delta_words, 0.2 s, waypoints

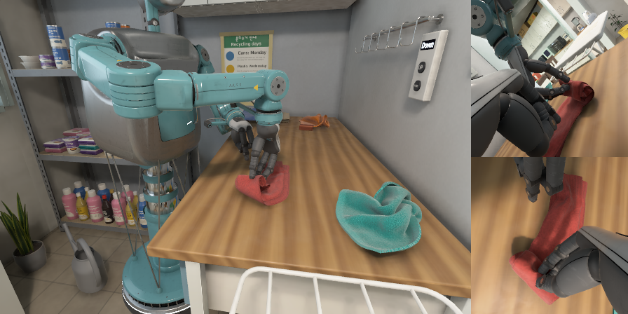R 45 262 559, -40 82 -42, 56 58 59, 2, tips 15 38 125, 21 56 126, 4 55 126. L 30 258 680, 20 87 -44, -35 49 80, 0, tips 21 -44 80, 17 -47 124, 6 -43 75. Base. Camera 1163, -1 36 93, 100 2 0

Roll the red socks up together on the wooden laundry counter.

R right 2 down 1 away 2 tipnear 2 tipleft 1 close 1t500506498i500496499m500498499 L tipaway 0t500500500i499499500m500500500 B500500500
